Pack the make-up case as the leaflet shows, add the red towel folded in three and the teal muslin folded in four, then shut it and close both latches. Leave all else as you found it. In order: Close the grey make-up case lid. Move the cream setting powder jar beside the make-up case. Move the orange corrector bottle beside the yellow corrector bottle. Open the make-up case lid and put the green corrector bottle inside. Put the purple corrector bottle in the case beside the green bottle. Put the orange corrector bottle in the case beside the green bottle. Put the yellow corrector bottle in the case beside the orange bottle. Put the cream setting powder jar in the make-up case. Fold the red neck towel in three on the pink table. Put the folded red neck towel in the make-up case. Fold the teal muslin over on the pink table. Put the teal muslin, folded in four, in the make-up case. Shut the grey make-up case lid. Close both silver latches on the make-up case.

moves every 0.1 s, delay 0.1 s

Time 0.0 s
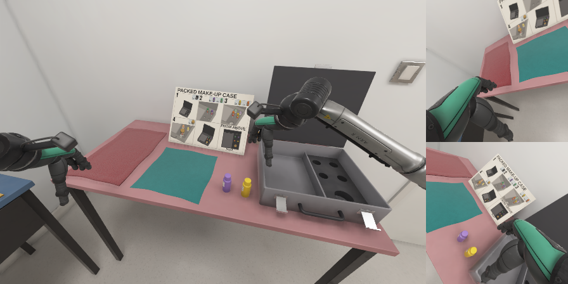C533 R539571350499600500478500598096t515488623i521606624m504606625r487607622l472604602e611556283 L415582322500600499522499402096t515512623i521394624m504394625r487393622l472396602e394580233 E488526

hold
R500497499 L500497500
R500490499e501488498 L500490499e501492499
R500482499501500500500e502477496 L500482499e502483497
R501475499e502470495 L500475499501500500500e503476497
R501473498e500471497 L501473499e503476499
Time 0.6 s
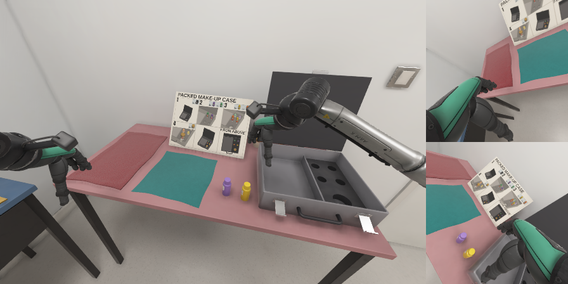C532 R539570351499600501478499598096t515488623i521606624m504606625r487607622l472604602e611556284 L415581324500600499522500402096t515512623i521394624m504394625r487393622l472396602e394582235 E488526

R500474500e499473498 L500474500e503476500
R500478501e499476497 L500478501e503477498
R500480501e499476497 L500480500e503477497
R500479500e500475497 L500478500e503477498
R500480499e500476497 L500480500e503478498
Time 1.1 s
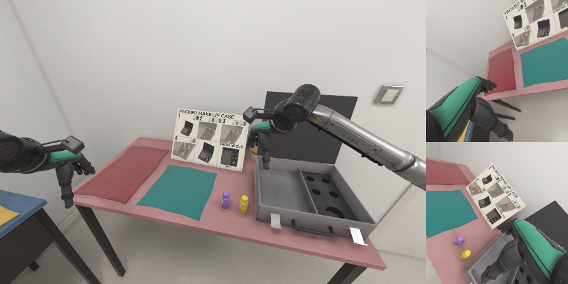C530 R538571357499600501478499598096t515488623i521606624m504606625r487607622l472604602e610556287 L414582329500600500522500402096t515512623i521394624m504394625r487393622l472396602e394583240 E488526

R500480500e500477497 L500480500e502478498
R500481501e499477498 L500481500e502479498
R500481501e499477498 L500482500e503480498
R500485500499500500500e500478497 L500486500e504481496
R500492500e501483497 L500492500e503486496
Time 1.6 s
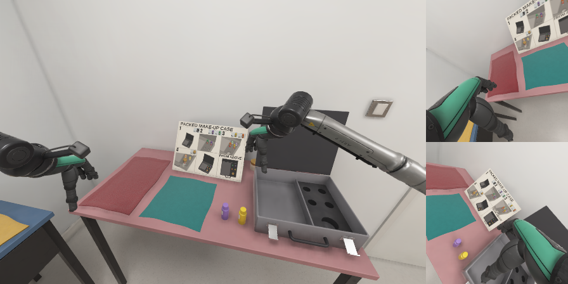C528 R537573360499600501478499598096t515488623i521606624m504606625r487607622l472604602e609555290 L413584333500600500522500402096t515512623i521394624m504394625r487393622l472396602e395583242 E488526

hold
L500502500499500500500
hold
hold
hold
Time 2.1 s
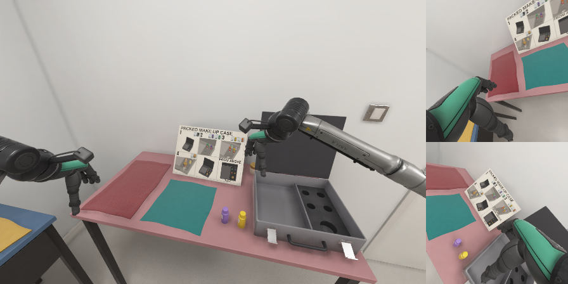C528 R536575361499600500478500598096t515488623i521606624m504606625r487607622l472604602e609554290 L413586334500600499522499402096t515512623i521394624m504394625r487393622l472396602e396583242 E488526

R499499499 L500498499
R496499498499500502500
R491500497498501506500
R484500496496501510500e499500501
R477500493494502514500e498499502
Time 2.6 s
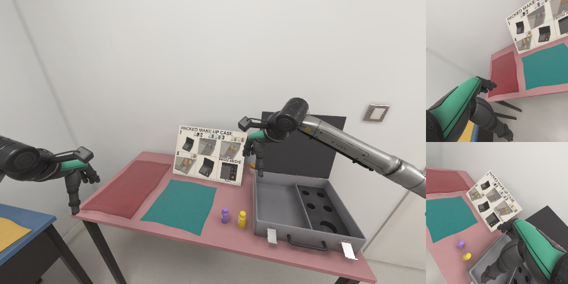C527 R533575360493600498479501598096t515488623i521606624m504606625r487607622l472604602e608555290 L413586334500600499522499402096t515512623i521394624m504394625r487393622l472396602e396583242 E488526

R470498490492503518500e498499502
R464497487489504522500e497501503
R460494485486505525500e496501504
R456489483482507529500e496501504
R454483481478509531500e495501504
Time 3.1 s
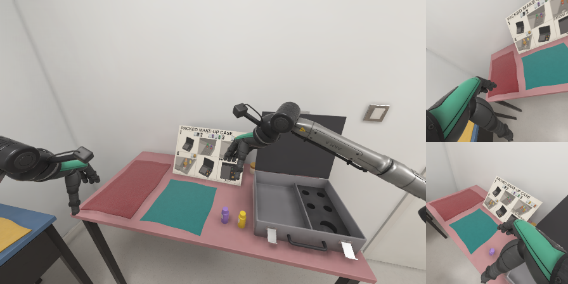C527 R514573353457588480483514598096t515488623i521606624m504606625r487607622l472604602e607555292 L413586334500600499522499402096t515512623i521394624m504394625r487393622l472396602e396583242 E488526

R453478480473510533500e494502505
R453472480468511535500e494501505
R455465482462512536500e494502505
R460458486457514536500e493501506
R465455492451514536500e492503506
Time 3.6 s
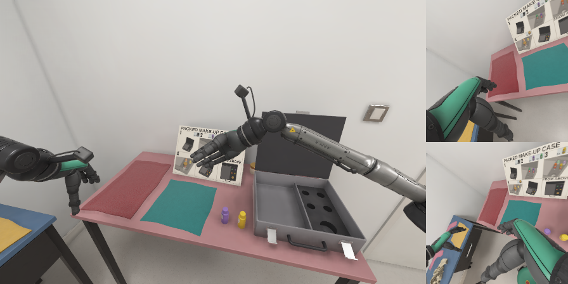C527 R488557342413527459480557579096t515488623i521606624m504606625r487607622l472604602e603556295 L413586334500600499522499402096t515512623i521394624m504394625r487393622l472396602e396583242 E488526

R471454499446514535500e492502506
R478454508441513534500e492501506
R484458516437512533500e492501506
R489463524433511532500e491501506
R494471531431510532500e491500506
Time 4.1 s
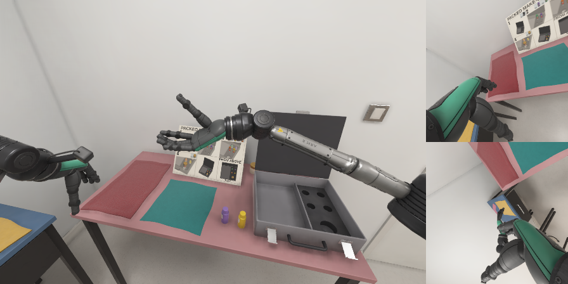C527 R476530346417445501445583504096t515488623i521606624m504606625r487607622l472604602e599556298 L413586334500600499522499402096t515512623i521394624m504394625r487393622l472396602e396583242 E488526

R498480536429510531500
R501490539428509531500
R503498538428510532500
R505508534431512531500
R506514527436513528500
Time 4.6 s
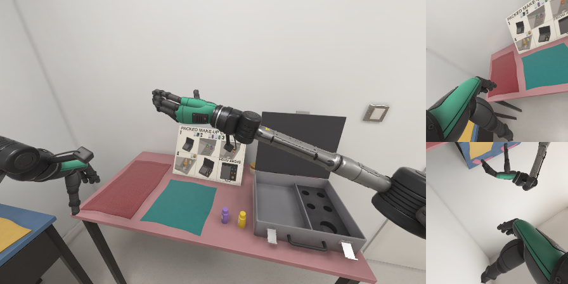C527 R476524369454469583412500452096t515488623i521606624m504606625r487607622l472604602e593555302 L413586334500600499522499402096t515512623i521394624m504394625r487393622l472396602e396583242 E488526

R507519518441514525500
R508522510446516522500e495488505
R509525502451517518500e494488505
R509526494455517515500e496488504
R509527488459518513500e495488504
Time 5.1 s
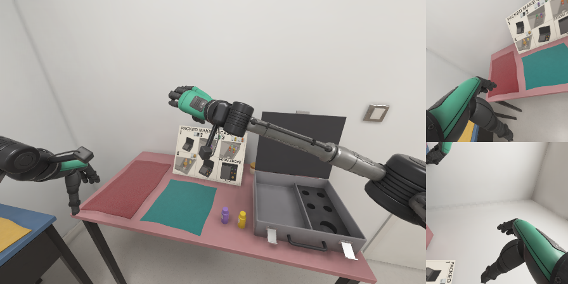C527 R481539376476548584420441511096t515488623i521606624m504606625r487607622l472604602e590550305 L413586334500600499522499402096t515512623i521394624m504394625r487393622l472396602e396583242 E488526

R510526484463518510500e496488503
R511524480466518507500e496489503
R512523477469518505500e495490503
R512521476472517503500e497491502
R512516476476516502500e496490502
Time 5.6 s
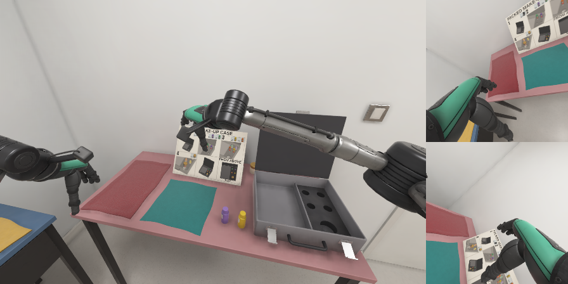C527 R487554364487589544441457569096t515488623i521606624m504606625r487607622l472604602e588544306 L413586334500600499522499402096t515512623i521394624m504394625r487393622l472396602e396583242 E488526

R511515477479514500500e496492502
R511513479483512499500e498493501
R510509482486511498500e498492501
R509506485489509498500
R506504488491507498500
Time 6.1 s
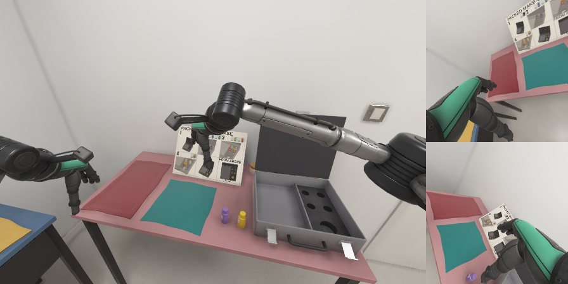C527 R493562352495599515460484590096t515488623i521606624m504606625r487607622l472604602e587540306 L413586334500600499522499402096t515512623i521394624m504394625r487393622l472396602e396583242 E488526

R504503492494505499500
R502501496
R501500498
R501500499500500499500
hold
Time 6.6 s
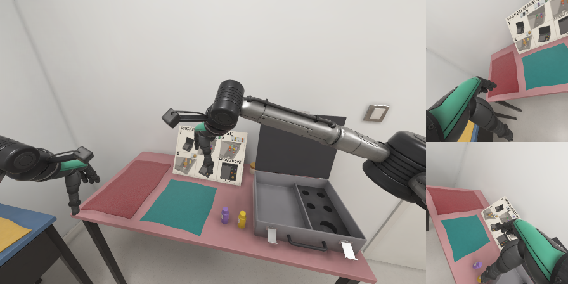C527 R495563349497600508465491593096t515488623i521606624m504606625r487607622l472604602e587540307 L413586334500600499522499402096t515512623i521394624m504394625r487393622l472396602e396583242 E488526

hold
B500499499
B502494497
B504485492
B507475486
B509466480
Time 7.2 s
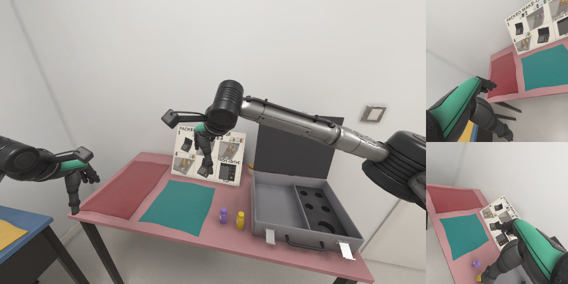C527 R495563349498600509465491593096t515488623i521606624m504606625r487607622l472604602e588540308 L413586334500600499522499402096t515512623i521394624m504394625r487393622l472396602e397583243 E488526

R506500503 B511458476
B513451472
B514444468
R501500500 B515439465
B516435463
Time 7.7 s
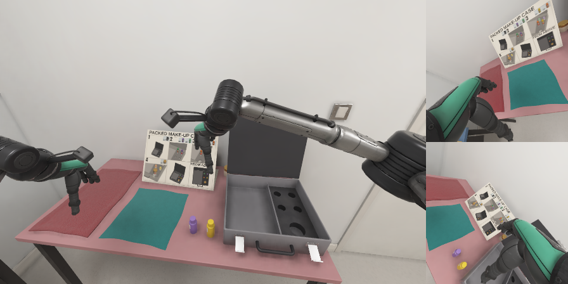C527 R495563349498600508465491593096t515488623i521606624m504606625r487607622l472604602e587540307 L413586334500600499522499402096t515512623i521394624m504394625r487393622l472396602e396583242 E488526

B517433461
B517431460
B516432461
B516434462
B516437464
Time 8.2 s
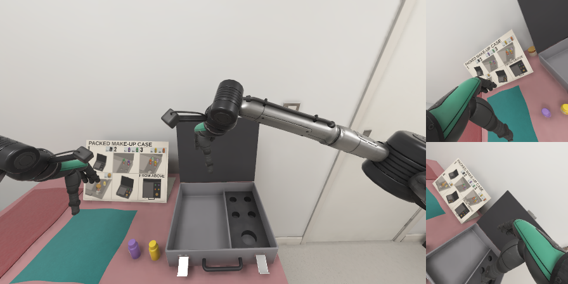C528 R495563349497600508465491593096t515488623i521606624m504606625r487607622l472604602e586540306 L413586334500600499522499402096t515512623i521394624m504394625r487393622l472396602e395583242 E488526

R499499498500500500500 B515441466
B513446469
B512453473
B511461477
B508469482
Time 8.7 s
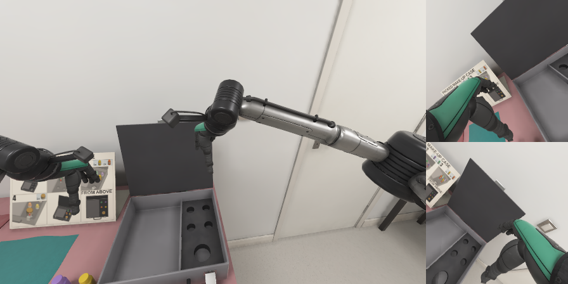C528 R494563349497600508465491593096t515488623i521606624m504606625r487607622l472604602e586540306 L412586334500600499522499402096t515512623i521394624m504394625r487393622l472396602e395583242 E488526

B506478487
B503488493
hold
hold
hold
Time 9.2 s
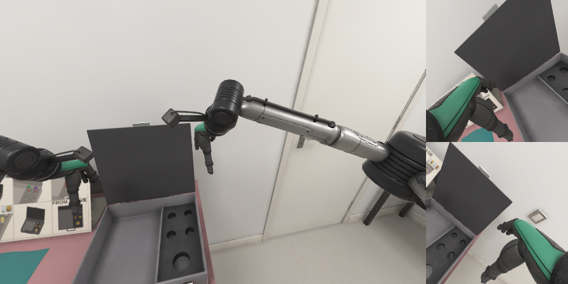C528 R494563349497600508465491593096t515488623i521606624m504606625r487607622l472604602e586540306 L412586334499600499522499402096t515512623i521394624m504394625r487393622l472396602e395583242 E488526

hold
hold
hold
hold
R499499499
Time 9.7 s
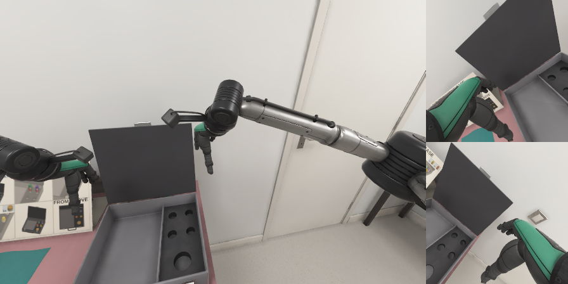C528 R495563349497600508465491593096t515488623i521606624m504606625r487607622l472604602e586540307 L413586334500600499522499402096t515512623i521394624m504394625r487393622l472396602e395583242 E488526

hold
hold
E501501
E508516
E520541
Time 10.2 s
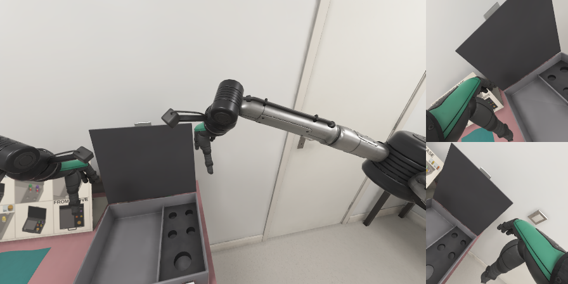C528 R495563349497600508465491593096t515488623i521606624m504606625r487607622l472604602e587540307 L413586334500600499522499402096t515512623i521394624m504394625r487393622l472396602e396583242 E488526

E531564
E535572
E527556
hold
hold
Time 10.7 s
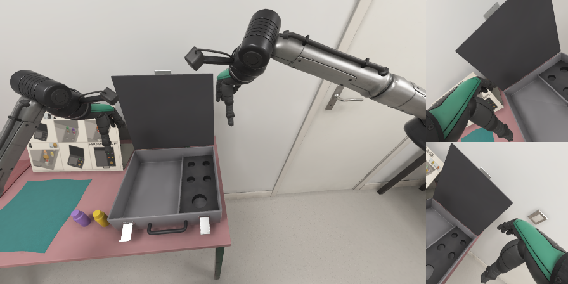C543 R511557351498600509478491597096t515488623i521606624m504606625r487607622l472604602e597534297 L428580347500600499509499400096t515512623i521394624m504394625r487393622l472396602e399577259 E496541

hold
hold
hold
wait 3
Li501500500r500513502l500503502
Li502500500m501500500r500540494l502524507
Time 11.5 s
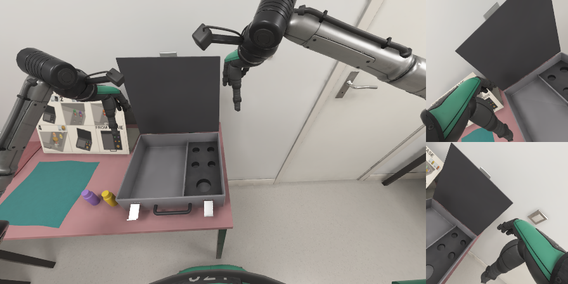C546 R514556352498600509481491598096t515488623i521606624m504606625r487607622l472604602e598533295 L431579350500600499506499400096t515512623i521394624m504394625r488393622l472396602e399576262 E497544

Li502500500m502500500r502561468l506556494
Lr503552450l507561465
Lr502525452l504539454
Li501500500r501505473l502510464
Ll500500488
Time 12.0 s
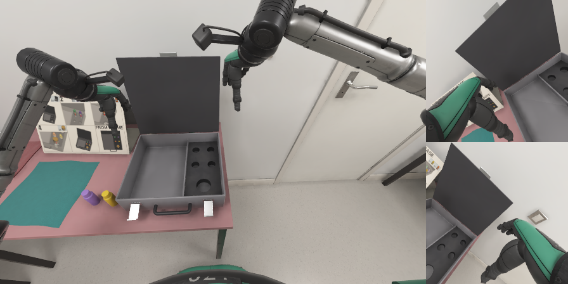C546 R514556352498600509481491598096t515488623i521606624m504606625r487607622l472604602e598533295 L431579350500600499506499400096t515512623i523394624m506394625r490460571l478463569e399576262 E497544

Rt500501500i500499500m500499500r500499500l500499500 Lt500499500i500503501m500501500l501499495
R488496510503498501500t500506501i500494501m500493500r500493500l500495503 L488491496500501500500t500494501i500510501m500507500
R471492523508495503500t500511501i500489501m500488500r500488500l500492504 L471480490500502500500t500489501i500515501m500512500
R459489531511493504500t500515501i500486501m500488500r500488500 L460472487500503500500t500485501i500512500m500512500
R457488533512493504500t500513500i500488500m500488500r500488500l501493503 L457471486500504500500t500487500i500510500m500512500l500500499
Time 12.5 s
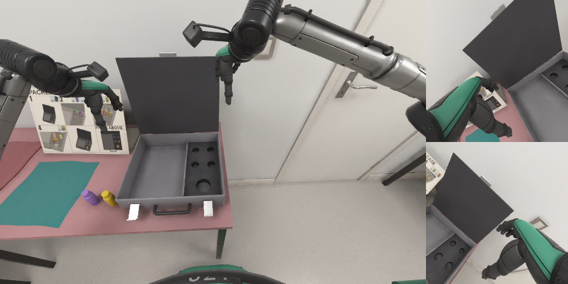C546 R506554358495599515477484596086t515496624i521597625m504597625r488598622l472598605e594533298 L423573347500600499504499400084t515504624i524407626m506403625r490460566l479461560e396574260 E497544

R457488533513493504500t500505501i500498500m500499500r500494500l501494502 L458470486500504500500t500488500i500511500m500512500
R458488534513493504500t500501500i500501500m500499500r500499500l500494503e471499511 L459471486501503500500t500488500i500511500m500512500
R459489534513493505500t500502500i500498500m500496500r500498500l500496502e470497510 L460470487501503500500t500494500i500504500m500506500
R459488534513494505500t500513499i500493500m500495500e467500509 L460471487500503500500t500496500i500503500m500505500
R458488533512493505500t501525498i500487500m500493500e464503508 L471479490t500501500m500501500
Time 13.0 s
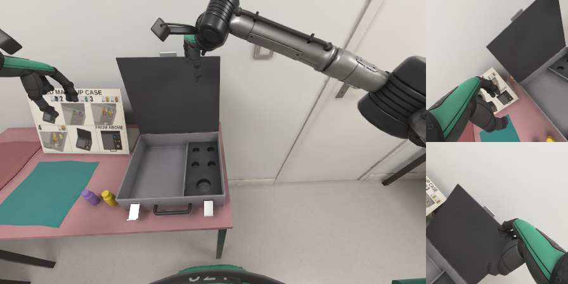C546 R484547376485593535467462587068t515506625i521589626m504589625r488589622l472590609e578532305 L401558340500600500498500400053t515487624i524420626m506418625r490460566l479461560e388566254 E497544

R458489533512493504500t500499500i500499500m500499500e463502506 L487491495500501500500t500493499i500505499m500504499r500500499l500500499
R462491535512494504500e462501504 Lt500498500i500501500m500502500r500499500l501500500
R467494538511495504500m500501500e460501502 Lt500493500i500503500m500504500r500500499l500500499
R477501538508496503500e463501500 Lt500501500i500498500m501500500r500500501l500500501
R489511536e467503498 L500500500i500499500
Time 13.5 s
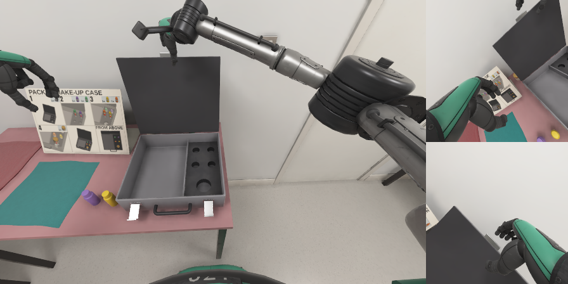C546 R463542395475583549462445574063t515508625i521586626m504587625r488588622l473589609e557532307 L396554338500600500496500400044t515482624i524423625m506422625r490460566l479461559e386563253 E497544

R497519523502499501500e482507498 Lm500499500
R500526505
R501523485501499501500
R502513470502498502500
R503504461502496502500
